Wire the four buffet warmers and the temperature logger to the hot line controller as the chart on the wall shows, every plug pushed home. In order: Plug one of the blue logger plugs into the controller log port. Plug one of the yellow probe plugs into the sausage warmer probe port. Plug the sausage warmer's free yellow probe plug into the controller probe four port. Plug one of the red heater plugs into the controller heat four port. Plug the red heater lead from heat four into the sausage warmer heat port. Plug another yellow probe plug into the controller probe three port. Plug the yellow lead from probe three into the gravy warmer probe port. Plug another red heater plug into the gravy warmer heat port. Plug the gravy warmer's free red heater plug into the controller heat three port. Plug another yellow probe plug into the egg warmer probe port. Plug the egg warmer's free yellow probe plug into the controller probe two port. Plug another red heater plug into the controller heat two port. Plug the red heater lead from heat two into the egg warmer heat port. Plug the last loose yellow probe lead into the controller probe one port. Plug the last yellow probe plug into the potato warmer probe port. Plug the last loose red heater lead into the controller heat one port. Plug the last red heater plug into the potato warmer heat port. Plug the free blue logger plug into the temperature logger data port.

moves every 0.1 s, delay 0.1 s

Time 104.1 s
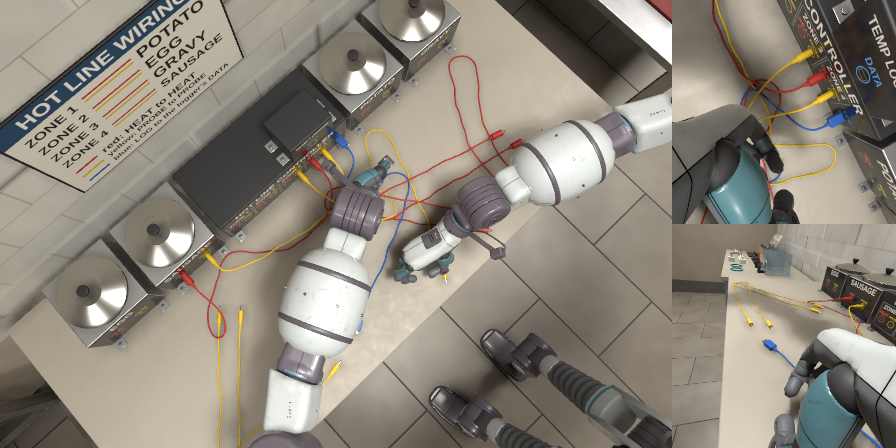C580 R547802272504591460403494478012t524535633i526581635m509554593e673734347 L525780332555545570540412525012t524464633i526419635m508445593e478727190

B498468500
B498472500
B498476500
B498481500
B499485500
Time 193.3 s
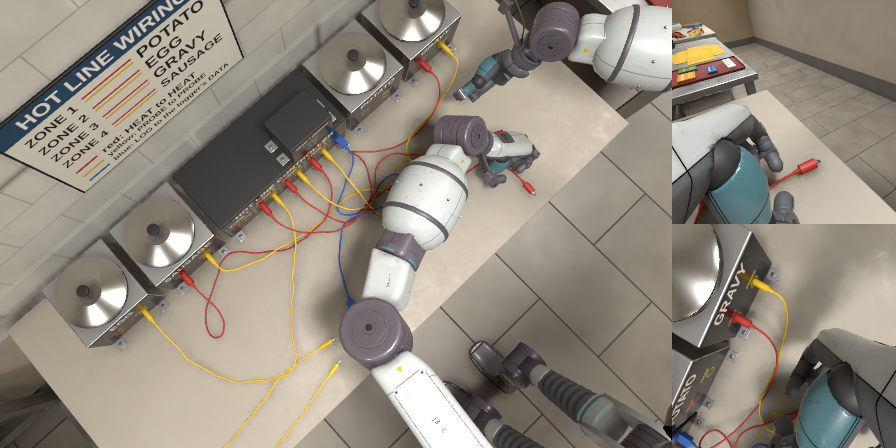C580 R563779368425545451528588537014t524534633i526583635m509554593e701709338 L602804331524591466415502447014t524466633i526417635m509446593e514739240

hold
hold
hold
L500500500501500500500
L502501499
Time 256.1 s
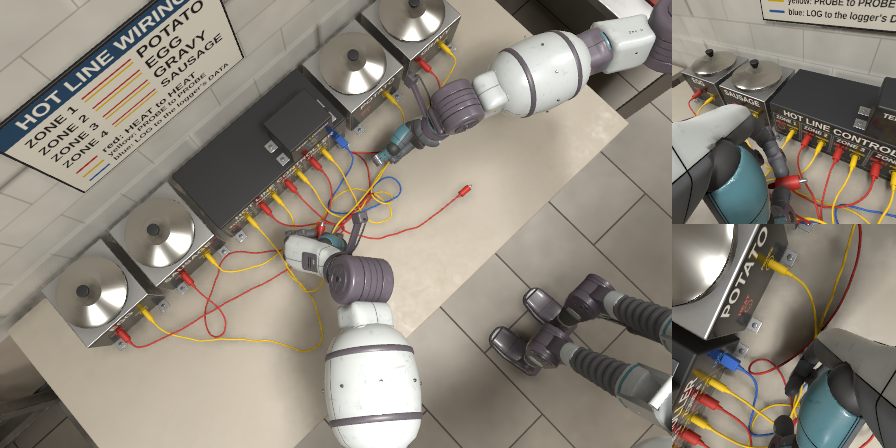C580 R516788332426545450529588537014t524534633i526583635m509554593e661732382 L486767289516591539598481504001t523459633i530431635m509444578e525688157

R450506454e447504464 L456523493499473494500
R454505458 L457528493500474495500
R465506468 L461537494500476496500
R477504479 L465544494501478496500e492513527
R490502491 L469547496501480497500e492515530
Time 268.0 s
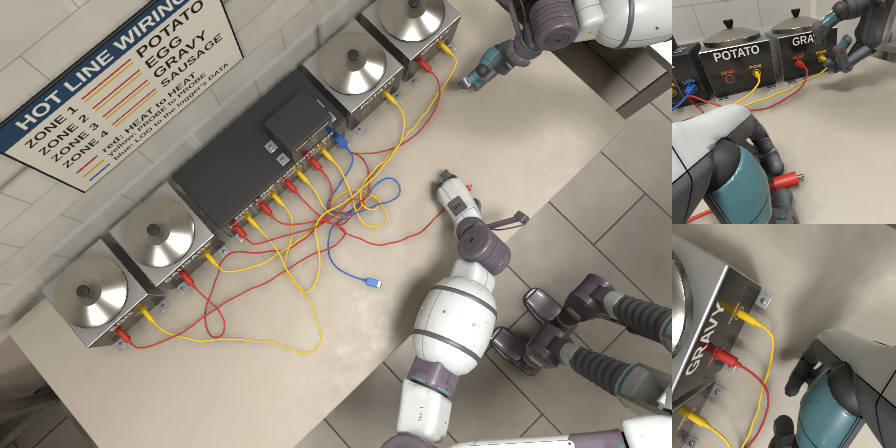C580 R570792380425545450528588537014t524534633i526583635m509554593e716725394 L574813323529591529564505423008t524462632i526421635m509446593e531745181

L499508500i500502500
Lt499500502
hold
Lt499503502i500501500
Lt499496500i501508497m500500498
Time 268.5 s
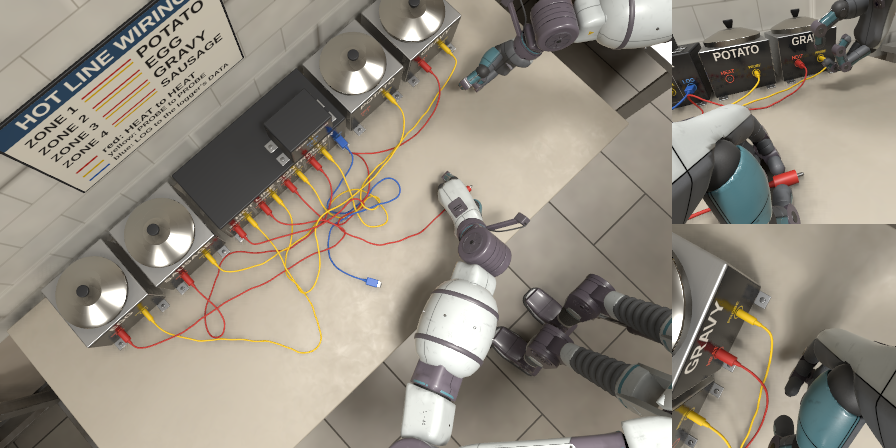C580 R570792380425545450528588537014t524534633i526583635m509554593e716725394 L574814322529591530564505423004t526460631i526424635m509446593e533747179

Lt500489497i503514494m500501496
Lt500485495i503516492
Li502513493m500500496
L499506502t500485496i502514493m500500496
Lm500500496
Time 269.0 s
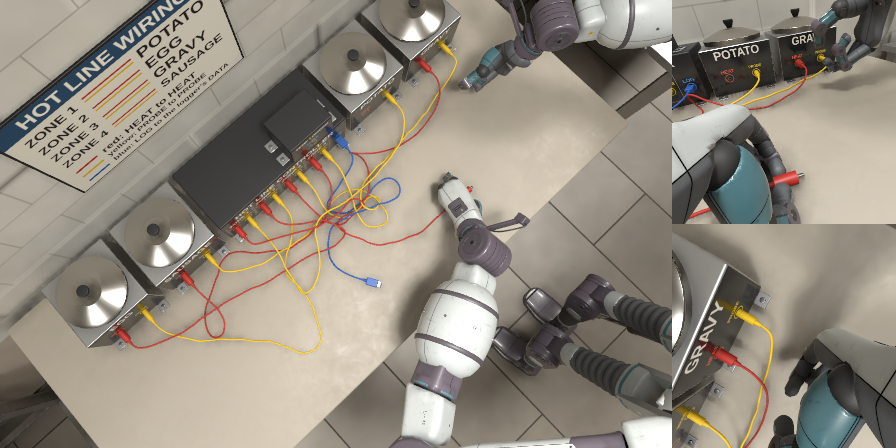C580 R570792380425545450528588537014t524534633i526583635m509554593e716725394 L574814322529591530564505423000t526458630i527429634m509447588e533747179

Lt501485495m500500496
L499506501i503515492m500500496
L499505501
L499504501m500499497
L499501501
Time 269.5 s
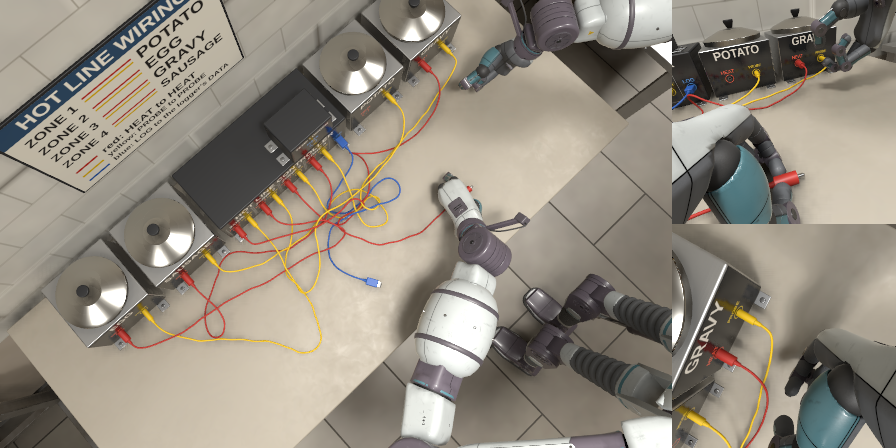C580 R570792380425545450528588537014t524534633i526583635m509554593e716725394 L574814322529591530564505423000t526458630i527429634m509447582e533747179

L499496501
L498487502500499500500t501484494m500498498
L496476503500496499500t501485494i503514493
L492465506498491499500t501489496i502510495m500499498
L487457510497485498500t501493497i501507497
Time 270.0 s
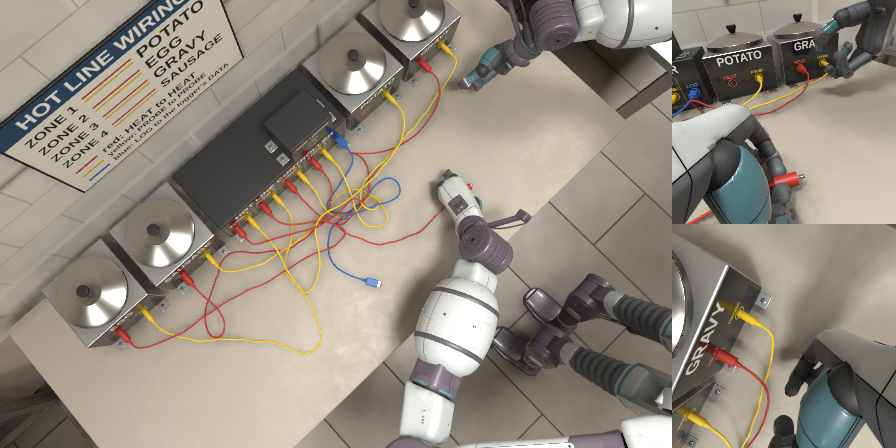C580 R569792380425545450528589537014t524534633i526583635m509554593e716725394 L573809323528591530565505424001t525457632i528429635m509444579e532746180

L482452514496480497500t501494497
L479456516495476496500t502491496i501508496
L477461518495474495500t502489495i501510495m500500501
L476469519495473495500t502487494i501512494
L475475520496473495500t502486493i502513493e497500544
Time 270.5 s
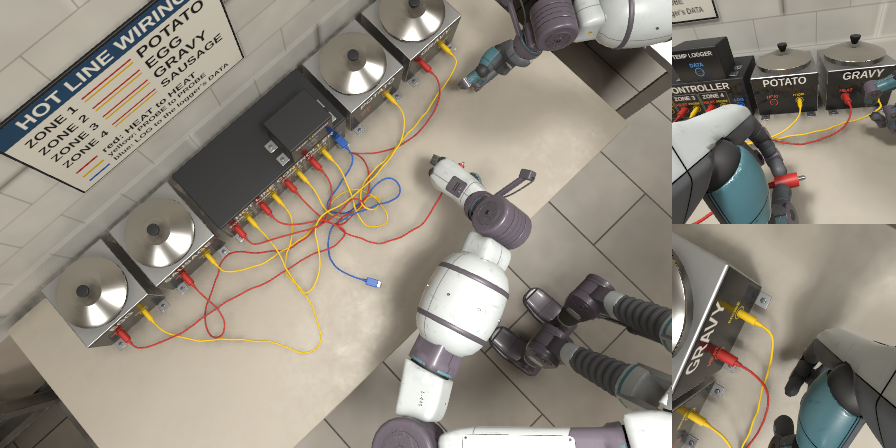C580 R570792380425545450528589537014t524534633i526583635m509554593e716725394 L562786331523591534590494456001t524458632i527429635m509444578e529744196

L474482520496472494500t503484492i503515492
L474489520497472494500
L474495519497472494500t503482491i503517491e501498541
L475500519498472494500e497487539
L474505520499472494500e495479537
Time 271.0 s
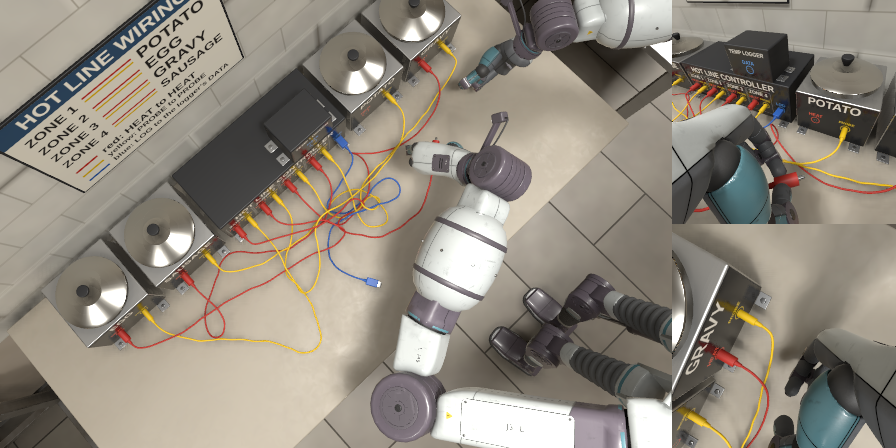C580 R570792380425545450528588537014t524534633i526583635m509554593e716725394 L550780340517591538599483498001t525458632i528429635m509444579e529745212

L474512519500472494500e496479534
L475521518500472494500e498483531
L475529518501473494500t504481490e502491529
L475537519502474494500e508506527
L476539518502478495500e513516524
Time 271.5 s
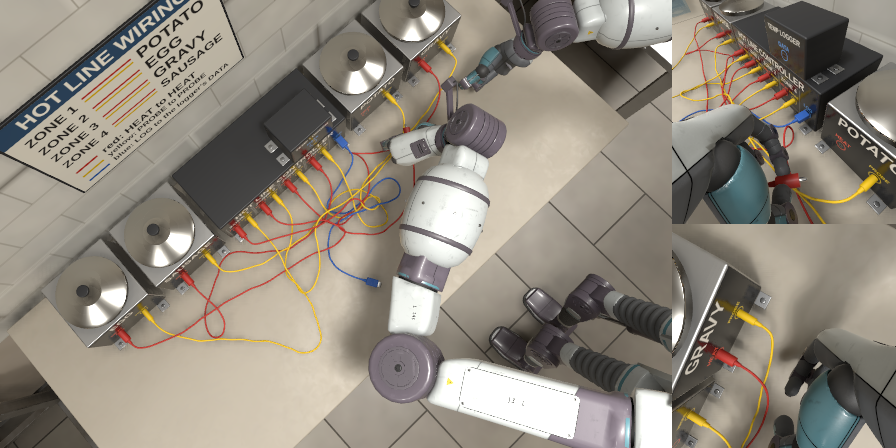C580 R570792380425545450528588537014t524534633i526583635m509554593e716725394 L536789351506589545583471548001t524458633i532430635m509444579e529737231

L479536518501484496500
L481523517502490499500
L487514513501495500500t505481489
L492507507
L496501504
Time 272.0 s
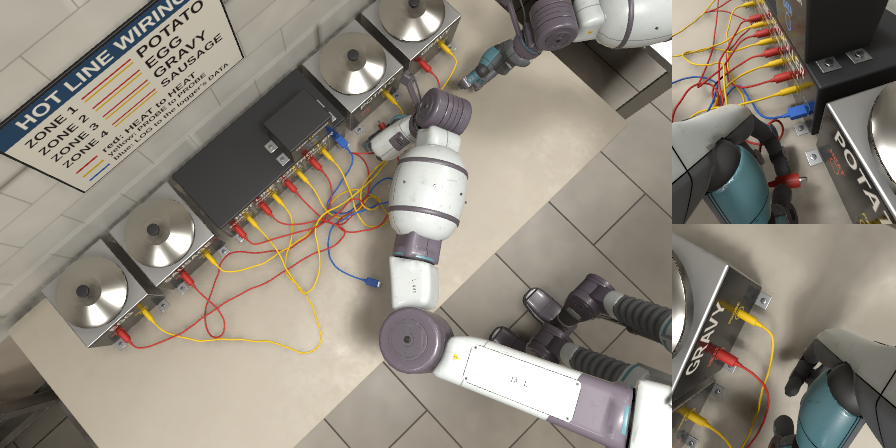C580 R569792380425545450528588537014t524534633i526583635m509554593e716725394 L527803359501588547569466564001t525458633i532430635m509444579e534742238

Li498515492
Lt504485492i497512494m500500499
Lt504489494i497508496m500500498
Lt503491495i498507497m500500499
Li501506497
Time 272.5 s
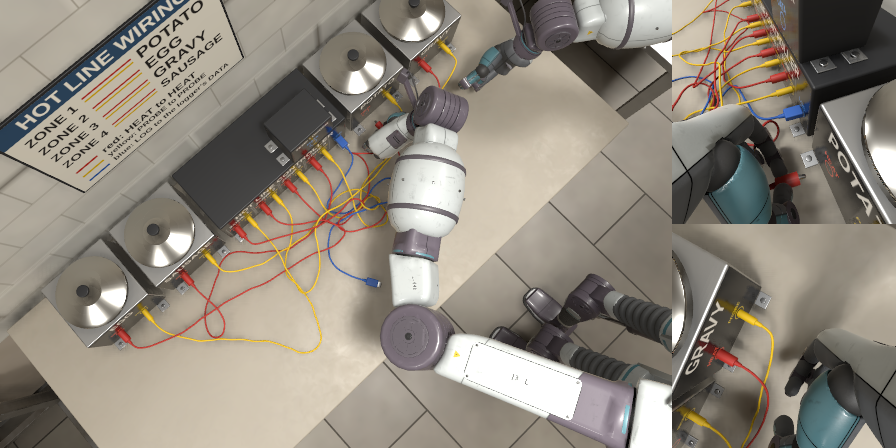C580 R570792380425545450528589537014t524534633i526583635m509554593e716725394 L526803360500588547569466563001t527458632i527429636m509444577e534742239

Lm500500501
hold
L499501501501500500500
L495502505502501502500
L492503509503502503500
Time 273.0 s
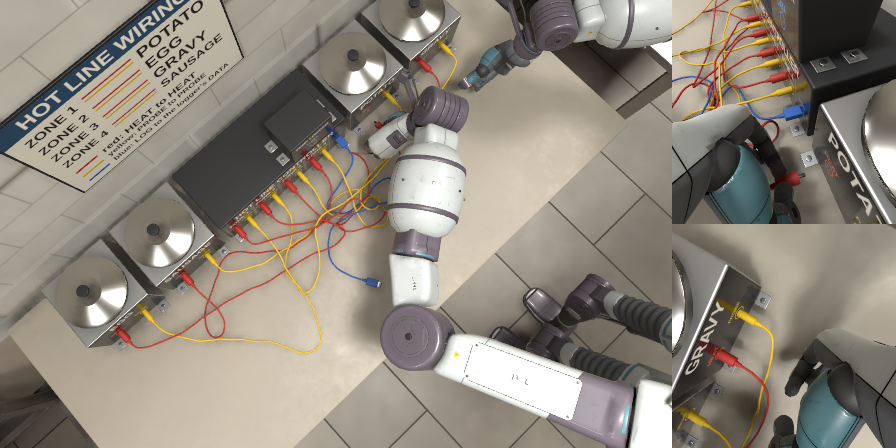C580 R570792380425545450528589537014t524534633i526583635m509554593e716725394 L526803360500588547569466563001t527458632i527428636m509444578e534742239

L492503510
L494502508t501490496i501508496
hold
L499500501t501491496i501507497
L500500499501500501500
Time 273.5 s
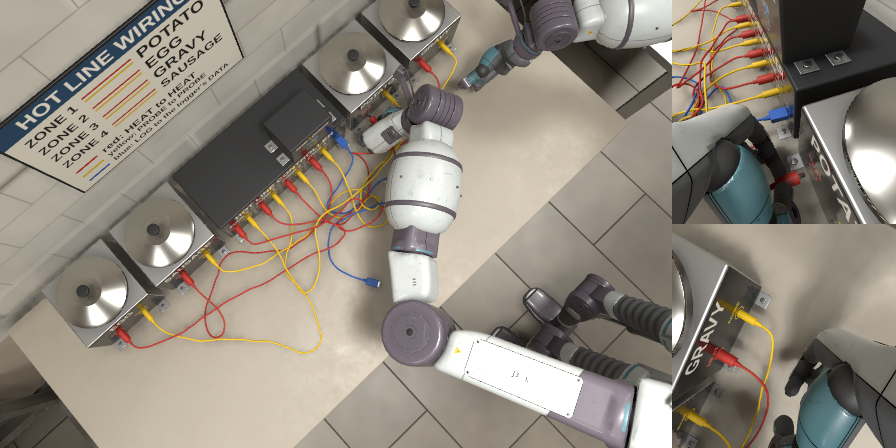C580 R570792380425545450528588537014t524534633i526583635m509554593e716725394 L522804364499587549571466561001t527457632i527428636m509444578e534742241

hold
hold
hold
L499500502
L498500503
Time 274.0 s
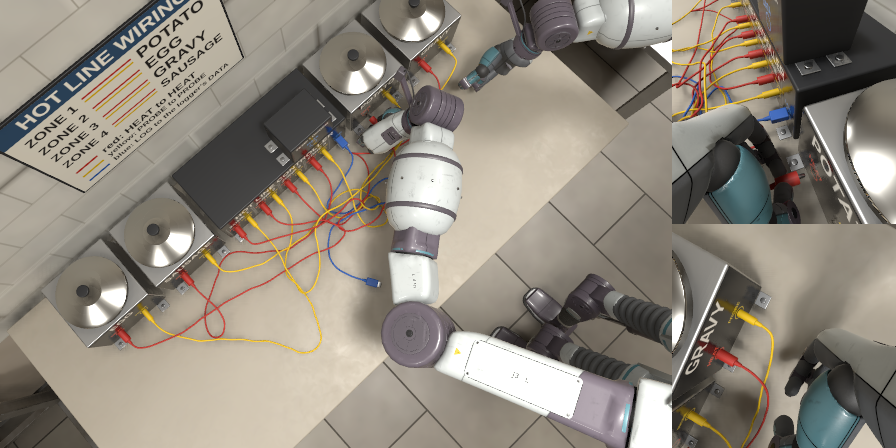C580 R570792380425545450528589537014t524534633i526583635m509554593e716725394 L522804364498586550572466561001t527457632i527428636m509444578e534742240

L497499504
L496499505
L495499505500499499500
L495500505500498499500
L497500504500497500500
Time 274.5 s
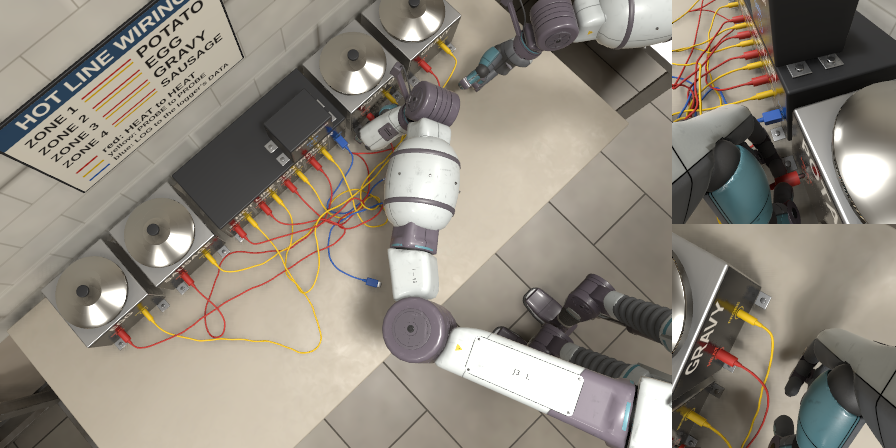C580 R570792380425545450528588537014t524534633i526583635m509554593e716725394 L520804366499587550571465562001t527457632i527428636m509444578e535742242

L498499504500497501500t502489495i502510495
L497499504500496500500t502488494i502511494
L496500504500496500500t502486493i502513493
L496500504500496500500t503484492i503514493
L496500505500497500500t503482491i503516492
